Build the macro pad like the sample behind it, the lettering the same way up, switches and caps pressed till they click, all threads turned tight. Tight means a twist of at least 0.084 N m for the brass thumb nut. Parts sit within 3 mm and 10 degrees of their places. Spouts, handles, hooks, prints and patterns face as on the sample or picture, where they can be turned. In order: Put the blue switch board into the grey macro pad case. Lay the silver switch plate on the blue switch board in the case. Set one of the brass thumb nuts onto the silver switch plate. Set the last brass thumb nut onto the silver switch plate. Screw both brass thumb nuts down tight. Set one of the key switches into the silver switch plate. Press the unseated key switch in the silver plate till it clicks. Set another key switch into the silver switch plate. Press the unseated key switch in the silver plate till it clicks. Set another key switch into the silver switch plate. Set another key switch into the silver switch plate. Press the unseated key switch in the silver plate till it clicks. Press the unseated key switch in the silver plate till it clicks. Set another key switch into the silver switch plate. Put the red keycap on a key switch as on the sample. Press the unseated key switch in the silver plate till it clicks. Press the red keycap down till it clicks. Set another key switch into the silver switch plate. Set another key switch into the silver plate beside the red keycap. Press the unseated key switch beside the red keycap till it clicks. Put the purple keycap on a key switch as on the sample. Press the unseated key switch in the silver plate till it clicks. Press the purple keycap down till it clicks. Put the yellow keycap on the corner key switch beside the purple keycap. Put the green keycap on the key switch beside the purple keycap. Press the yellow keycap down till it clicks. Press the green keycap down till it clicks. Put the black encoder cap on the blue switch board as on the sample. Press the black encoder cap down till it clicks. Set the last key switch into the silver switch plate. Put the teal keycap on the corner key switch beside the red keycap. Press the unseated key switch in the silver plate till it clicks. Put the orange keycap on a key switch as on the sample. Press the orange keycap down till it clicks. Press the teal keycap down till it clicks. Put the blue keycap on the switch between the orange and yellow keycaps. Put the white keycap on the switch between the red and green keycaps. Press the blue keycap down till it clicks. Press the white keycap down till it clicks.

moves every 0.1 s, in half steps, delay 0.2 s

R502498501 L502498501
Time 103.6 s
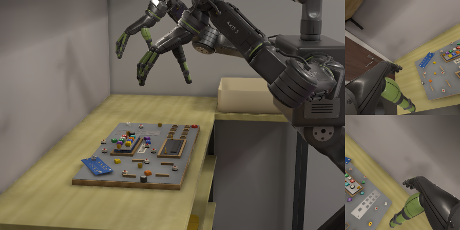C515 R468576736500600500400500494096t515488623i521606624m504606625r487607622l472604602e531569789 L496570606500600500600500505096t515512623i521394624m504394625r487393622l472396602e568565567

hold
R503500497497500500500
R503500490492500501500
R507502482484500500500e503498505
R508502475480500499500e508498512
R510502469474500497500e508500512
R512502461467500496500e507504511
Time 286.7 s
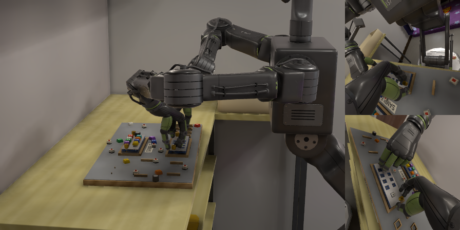C515 R505632694502600502418503443026t515528624i524572626m506566625r490540564l478540557e544560778 L500629660500600499426499433022t515471625i524435626m506433625r490460564l478460558e508570579

R500498500499442502500t500502500i500498500m500499500 L501500498500444500500t500495500i500506500m500504500r500500501
R500498500499452502500t501508498i499494499m500496498r500501499l500500499 L501498498500454500500t500496500i500506500m500504500
R500498500499464502500t500504500i500494500m501495500r500501500l500500501 L503496500501466498500i500505500
R503500500500480500500 L503498500500482500500t500496500i500501499m500505500
Rt499496501i501496500m500496501r500500501 Lt500496500m500505500
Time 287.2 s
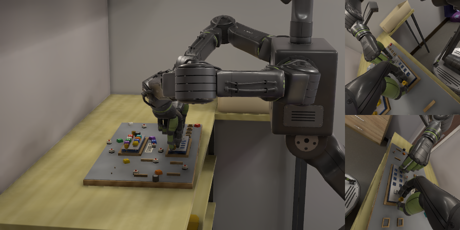C515 R505631694501600501462502408016t515532624i523564625m506563625r490540566l479539559e546559780 L500630659499600499472499404012t515466624i524440626m506438625r490460566l479461559e514565568

R503500500i500494500m500502500 Lt500498500m500505500
Re500494500 Lt500497499i499502500m500501499
Ri500494500 L503498500t501489496i499506498m500504497r500500498l500499498
Rt500505499i500498499m500497499 Lt501484494i498509497m499507496r500500497l500500497
Rt501514496i499495497m499492497r500500498l500501498
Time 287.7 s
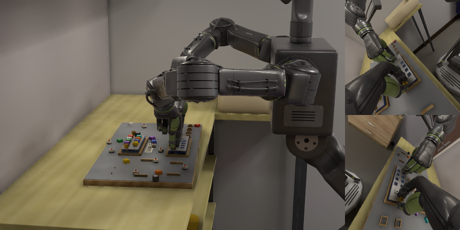C515 R505632694502600501470502405012t515531625i524555626m506561626r490540566l479539560e546560780 L500629659499600499480499402007t515464625i524441625m506443626r490460566l479461559e514563567

Rt502521493i498492496m499489496r500500497l501500497 Lr500500497l501500497
Rt502521492i498492496m499489495l501500497 Lt502485495m500507497r500500497
Rt502519493i498494498r500500497l501501497 L502498501t502485494l501499498
Rt500514495i499497499m500490496r500500497l501500497 Lt502484494r500500497l500500498
Rt499511496i499499500m500491496r500500497l500500498 Lm500507497l500500498
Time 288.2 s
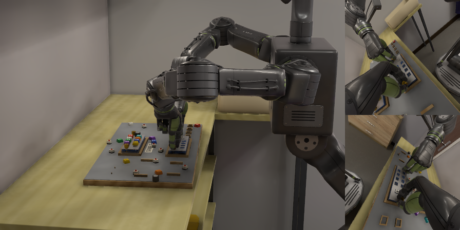C515 R505632695502600501470502405001t516537623i523548623m506559625r490540564l479539557e546560780 L500630659499600499480499402004t515462624i523442625m505443625r490460561l479461555e514564567

Rt499513495i499498499m500490496r500500497l500500498 Lt502481492i499509497m500508496r500499497l500500498
Rt498512496l500500498 Ll500499498
R501498498500506500500t499515494i499496498m499489495r500501497l500501498 L502498501500506500500t502480492m500509496
R501498498500520500500t499517493m499488494l500501498 L502498501500518500500t502479491i498510496r499499499l500499499
R500498500500534500500 L502498501500534500500
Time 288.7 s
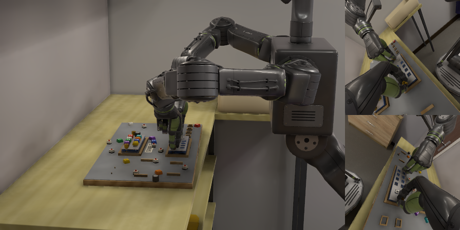C515 R506632694502600501470502405001t517538623i522548623m506559625r491540559l479540553e546560780 L500630659499600499480499402004t515462624i524443625m506444625r491459558l479460552e514564567

R503500500500546500500t499516494m500489495r499501499l500501499e504496501 L503500503500546500500r499499499l500499500e482518524
R503500500501556498500t499518493i500499500m500487494r499501499 L504500501500554500500
R503500500501562498500t499517493i500499500l500501499 L504498501500560500500
R501500498502566501500i500498500r500501499 L504498501500566500500e474512553
R500500500500574500500i500499500m499485493 L504500501498572499500
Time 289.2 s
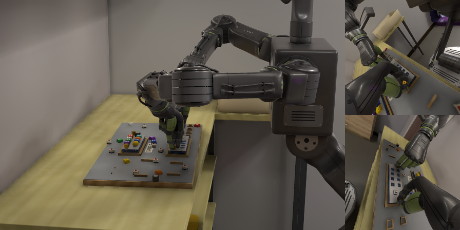C515 R505632694502600501439502421000t515539623i521544621m506559625r490542557l478541551e546558780 L500630659499600500448499414003t518462624i525443625m507445624r490458556l478459551e511568572

R500500500500580500500 L504498501498578499500
R500500500500588500500t504516494r500501500 L504498501500586500500t496480492i497511496m499505497r500499499e474508578
R500500500500586500500t505517494m499483492 L506498499500584500500t497480491i497510496m499506496
R500498500503570500500 L506498499499570502500t496480492m500504498
R502498501503548500500t507517494m499483492 L506498499497548500500
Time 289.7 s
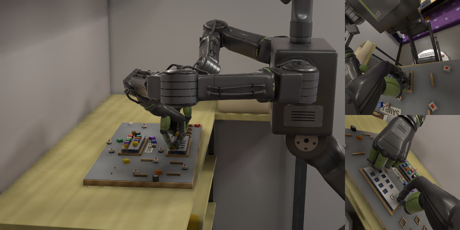C515 R505632694501600500402501480000t511539623i521541620m506560626r490543556l478542551e538562773 L499630660500600500405500468000t521461623i525443625m506448623r490458556l478459551e504571589

R503498500500524500500 L504498498498524499500i497512496m501500500
Rt509517494i500502501m499482492
Rt507518493m499484493
Ri501502501m498484493 L505498497499500502500
Lt493482492i497514495m500499501
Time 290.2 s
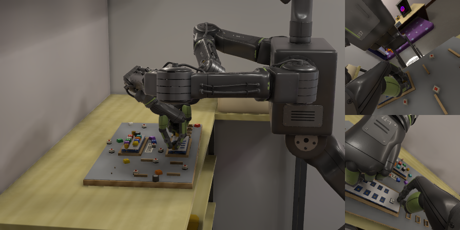C515 R505631694500600500402500518000t510540622i521540620m507560626r490543556l478542551e530563764 L499629660500600500400500505000t523459623i524441626m506451622r490457556l478458551e502572598

Rm499484492
Rt504510497i500501501m500492497 Lt496489496i499508497m500499500
Rt500501500i499500500m501501500 L504496498t500499500i500501500m500499500
Rt500498500i500502500m501503500 Lt500502500i500498500m500498500e500490503
R500498500501500498500t501496500i501504500m501505500 Lt499503500i500496500m500495501
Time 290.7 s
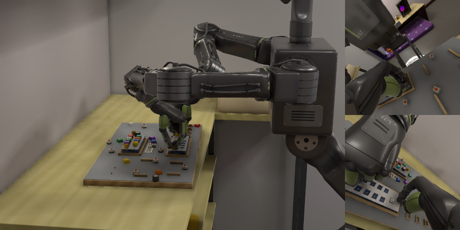C515 R505631694501600501402500518000t509540622i521540620m505558626r490543556l478542551e530563764 L499629660500600500400500505000t523460624i524441626m505451622r490457556l478458551e502572598

R500496500501490498500t502492501i502518504m500508500r500499502l500499501e507490511 L503498500500490500500t497508500i500492500m501487502r500501502l500501502
R500496500500468500500t504491501i503522504m500508499r500497503l500499503 L501498498500468500500t494509500i500495500m501483504r500502504
R499496502500444500500t505493502i503526506r500499503l501498506 L500498497499446502500t492508500m501487503r500501503l501502505
R499500504500424500500t504496501i503527505m501499499r500499506e557496566 L500498497499426502500t495504500m500495501r500501506l501501503
R499502504500414500500i502524504m501497500l500499502 L500498500500416500500i500501500m500499501
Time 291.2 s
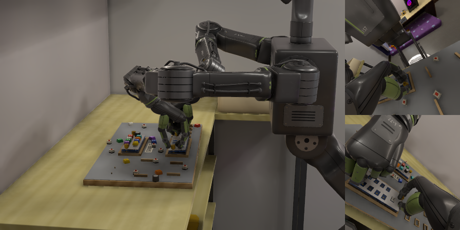C515 R505631694501600501400501502013t511531623i522550620m506568626r490541558l478541553e532562766 L500629660500600500401500488019t520470624i524434626m506437624r490459559l478459553e503571596

R504498501498414499500i500502501m500497500l500500502 L501496498500418500500t499500500r500501505l500500502e526492425
R504496501498420499500t501499500i500493500r500500502 L503496497502424501500r500500502
R503496500497428500500i499490500r500500502l501499502 L501498496502430501500r500500502l500500502e526484444
R501498498497436500500t501503500m500496500r500500502l501500502 L503500497501438498500t500499500i500502499m500501499l501500503
R500498500499440502500i500495500 L501498498501440498500t500492498i499506498m500504498r500500499l501500501
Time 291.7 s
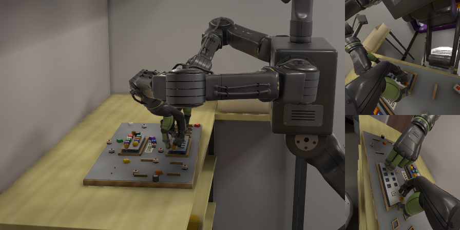C515 R505632695502600502426503433024t514529624i524568625m506566625r490541564l478539558e545560779 L500629660499600499434499425023t515472624i524435626m506435625r490460565l478461557e508570578

R500498500499446502500t500504500i500495500m500495500l500500501 L501498498502448501500t500496500i500506500m500505500r500500501l500500501e520476470
R500498500499456502500t500504500i500495500m500495500 L501498498502458501500i500503501m500503501
R501498498499470502500t500504500i500495500m500495500 L503498500500472500500t499500501i500503501m500503501r500500501
R503498500500486500500t500504500i500495500m500495500 Lt500498501i500499500m500505500
Rt500499500i500495500m500500499 L501500498500498500500t500497501m500505500
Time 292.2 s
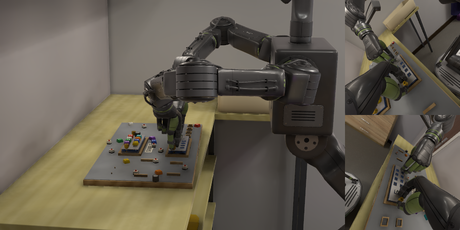C515 R505632694502600501467502406012t515533624i524560625m506560625r490541566l479539559e546559780 L500629660499600500477500403013t515468624i524440626m506439625r490460566l478461559e514564568

Rt500499500i500495500 L501498498t500496500m500505500
R503500500500506500500i500494500 L503498500500506500500t500494500m500501500
R503500500500518500500t500504499i500499499m500498499 L503498500500518500500t500494500
R503498500500534500500t501510497i499498498m500496499r500500498l500501499 L503500500500532500500t500494498i499504499m500504498r500500499l501500500
R503500500500548500500t501511497i499498498m500495499r500500497l501500497e506488502 L502500501500546500500t501490496i499506498m499507497r500500497l501500497
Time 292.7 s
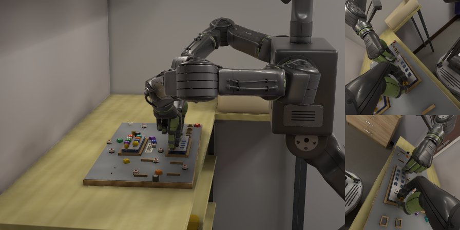C515 R505632694502600501467502406008t515533625i524553626m506560625r490541566l479539559e546561780 L500629660500600500477500403008t515464625i524439626m506443626r490460566l478461559e514564568

R503500500502556501500m500494498l501500497e500506500 L503500503499556502500t501488495i499507498m499508496
R503500500503562500500t501510497i499497499m499493497r500500497l501501497 L502500501499562502500t501486495i499507498m500508497r500500497e476512545
R503500500500568500500t501511496i499496499m499491496r500500497l501500497 L502498501500566500500t500484494i499507498m500507497r500500497l501500498
R501498498500574500500t502513495i499496498m499489495l500500498 L503498503500570500500t499485494m500506497l501499498
R500498500500580500500t503514494i499496498m499487494r500500497l500500498 L503500503500578500500t497486494r500500497l500499498e474510569
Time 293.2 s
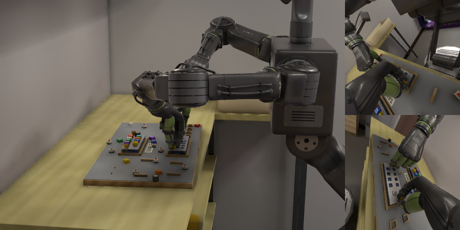C515 R505632694502600502426503433003t515538623i523551624m506560625r490541562l479540556e546559780 L499629660499600500433499425004t518462624i524441625m506446625r490460563l479461556e509569575

R500498500500588500500t504516494m499486493l500500498 L504500501500586500500t496483494i498509497r500500497l500500498
R500498500500584500500t504517493i499496499m500485493r500501497l500501498e442504436 L504498501500582500500t496481492i498510496l500500498
R500498500502570501500i500499500l500501498 L504498501497568500500t496480492i498511496m500503499r500499497l500499498
R502498501502550501500t503514495i500502501 L504498501499548502500t496480491l500499498
R503498503501524498500t503517494m498483492r499501499l500501499 L506498499499522502500i498512495m500501500
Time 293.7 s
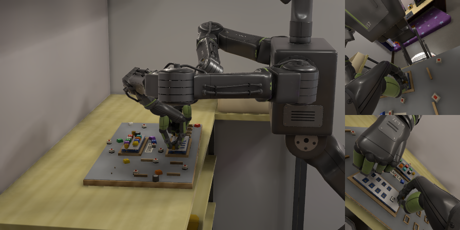C515 R505632694501600500400501501000t515539623i522545622m507560625r491541558l479540552e534563769 L499630660500600500401500489000t519461624i524441625m506451622r490460559l479460553e503572593

Rr499501499 Lr500499499l500499499
R502498504t504517493m498482491l500501499
Rr500501499 Lt494481492m500499501r499499499
Rt502509497i500502501m500490496 Lt496489496i499506498m500499500
R502496504500502500500t500501500i500501500m499499500r500500501l500500501 L504496501t500499500i500501500m501500500r500501500
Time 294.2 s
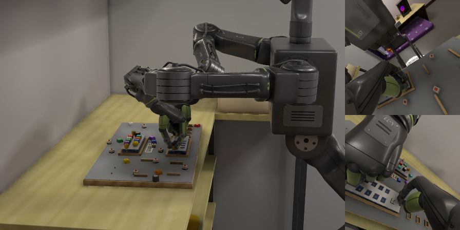C515 R505632694501600501401501517000t514540623i521545622m506561626r490542556l478542551e530563763 L499629660500600500400500505000t519461624i524441625m505451622r490458557l478458551e502572598

Rt500498500i500502500m499502500r500499501 L504496501500500500500t500502500i500498500m500498500
Rt500496500i500505501m499503500 Lt500503500i500496500m500496501
R502498504500490500500t501492500i502514502m500506499r500499502l500499501 L501496498499490502500t498507500i500492500m500487502r500500502l500501502e502494491
R501498506500468500500t501492501i502519504m500506499r500500503l500500503 L501496498499468502500t496508500i500494500m500482503r500500505
R499496504500444500500t501494501i503523504m500502499r500499503l501498505e541492550 L501498498500444500500i500498500m501481503l501502505e510496454
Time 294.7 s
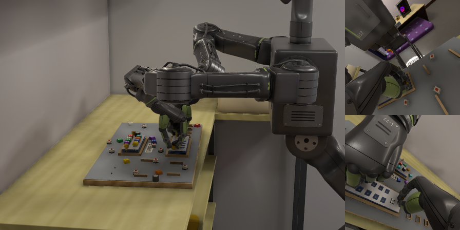C515 R505631694501600501401501517004t513537623i521546621m506565626r490542557l478542552e530563763 L500629660500600500400500504006t520465624i524438625m505450622r490459557l478458551e502572598

R498498506500424500500i502524505m500497500l500500503 L498500499502424501500t497503500m501493501l500501503
R498500506500414500500t501498500i502521504r500498504l501498503 L497498497500416500500m500500501r500500502e521494429
R502498501499414502500i500501501l501499503e552490546 L500498497500420500500m500503500r500500502l500500502
R503496500499422502500i500493500r500500502 L503496497502426501500r500500502
R503496500499430502500i500491499r500500502l500500502 L503496497502432501500r500500502
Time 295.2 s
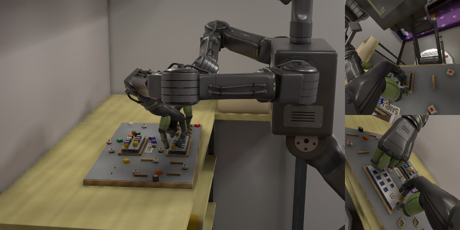C515 R505632695502600502410503457026t515529624i524575626m506566626r490540562l478540557e541562776 L499629660500600499416499445023t515472624i524434625m506433625r490459562l478460556e505570585

R500498500497434500500t500503501i500493500m500497500r500501503 L503500497500436500500t500498500r500500503l501501503
R499496502497438500500t500501500i500499500m500498500 L501500498500440500500t501491498i499504499m500504499r500500501l501501501
R500496500499446502500t500507498i499497499m500495498r500501500l501500499 L501498498502446501500t500495500i500504500m500505500r500500502l501501502e521474468
R501498498499458502500t500505500i500494500m500494500r499500500l501500500 L501498498500458500500l500500501
R503500500500470500500t500503500i500495500r499500500 L503498500501474498500t499499501i500503501m500504501
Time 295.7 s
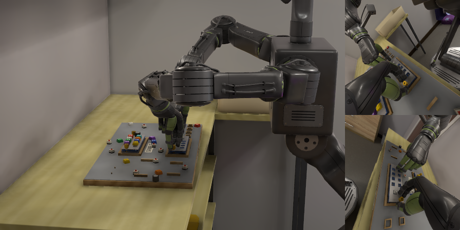C515 R505632695502600501453502412019t515530624i524565626m506563626r490540566l478539559e547558780 L500629660499600499464499407016t516467624i524436625m506437625r490459565l479461559e512567571

R503498500500486500500t500496501i500496500m500496501r500500501l500500501 L503498500501488498500t500497500i500504500m500504500
Ri500494500m500500499 Lt500496500i500505500m500505500
R503500500m500501499 Lt500501500i500505500m500505500
R502500501500506500500i500495500 L503498500499506502500t500501500i499500500m500505500
R502500501500518500500t500504499m500499499 L503500500499518502500t501492497i499504498m500503498r500500499l500500499
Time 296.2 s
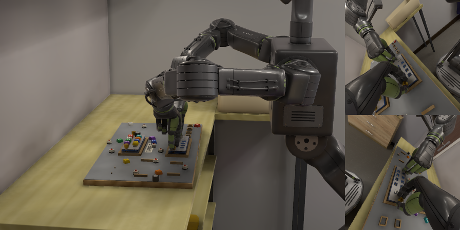C515 R505632694502600501470501405012t515531624i524557626m506559625r490540566l479539560e546561780 L500629660500600500480500402008t515465625i524441626m506443626r490459566l479461560e514563568

R503498500502532501500t501512497i499496498m500494498r500500498l500500498 L501502498500534500500t502483495i498508497m499506496r500500497l501500497
R504500498502548501500t502520493i498492496m500490496r500500497e503494500 L501500498500548500500t502482494m499506496
R504500498501558498500t502520493i498491496m499489496r500500497l501500497 L502500501500556500500t501485495i498508497r500500497l501499497
R503500500498562499500t501515495i498494498r500500497 L502500504500560500500t501486495i498511496r500500497l501500497e476514545
R503498500500566500500t501515494m499488494r500500497l501501497 L503498503500566500500t500485494r500500497
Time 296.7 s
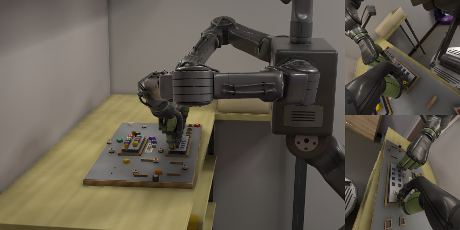C515 R505632694501600502444502417002t516537623i523550624m506559625r490540564l479539558e547559780 L500630659499600499453499412003t516462624i524441626m505446624r490459564l479461557e512567571

R500498500500574500500i499496498r500500497 L503498503500572500500t499482493i498512496m500505498r500500497l500500498
R499500502500580500500t503516494i499495497m500485493r500500497l500500498 L503500503500578500500t499480492i498513495m500505497r500500497l500500498e474512569
R499500502500588500500i499496498r500500497l500500498 L503500503500584500500t497481492l500500498
R500498500502586501500 L505498504499582502500m500503498r500499497l500499498e481502573
R500498500503570500500i500500501m499484493r500501497l500501498 L505498504499568502500t497481492i497510496m500504498
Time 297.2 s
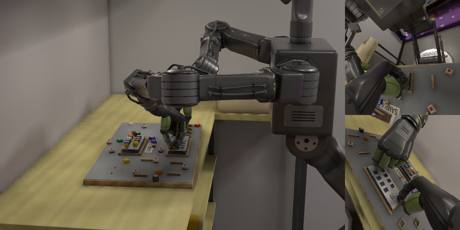C515 R505632694502600501404502472000t514538623i522545622m506560625r490540560l479540554e541563776 L499630660500600500408500461000t520461624i525443625m505449623r491460559l479461553e505571585

R502498501501548498500t505517493i501502501m498483492l500501498 L506498502500548500500
R503498503500524500500 L506498502500522500500r499499499l500499499
Rt504517493i501504502m498481491r499501499l500501499 L506498502499506502500i497511495m501500500
hold
Lt494482492m501498501r500499499l500499500
